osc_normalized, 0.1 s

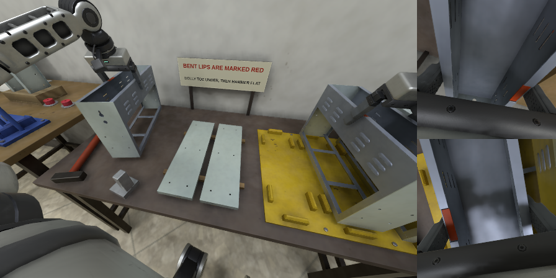R 545 -235 219, 34 7 -94, 20 -98 0, 100. L 471 519 223, 30 14 -94, -42 91 0, 100. Base. Camera 118 33 421, 68 29 -67, 40 -92 0

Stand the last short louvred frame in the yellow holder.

[0.001, 0.002, -0.027, 0.000, 0.000, 0.000, -0.63, 0.002, -0.062, 0.005, 0.000, 0.000, 0.000, -0.63, 0.000, 0.000, 0.000]
